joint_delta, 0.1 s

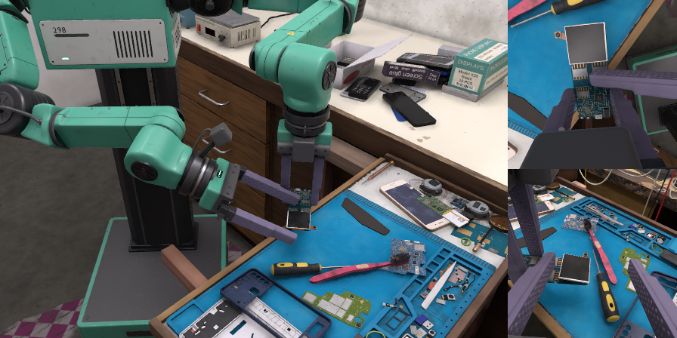R joints 43 -9 -71 76 51 -34 166, 440 320 100, 16 89 -43, 98 -17 -1, 80. L joints -28 87 18 128 82 -84 27, 370 347 82, 0 0 -100, -18 -98 0, 38. Torso joints 637. Camera 964 241 561, -82 4 -58, 5 100 0

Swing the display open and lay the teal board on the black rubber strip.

R500486498479499508495500 L500501500500500501501490
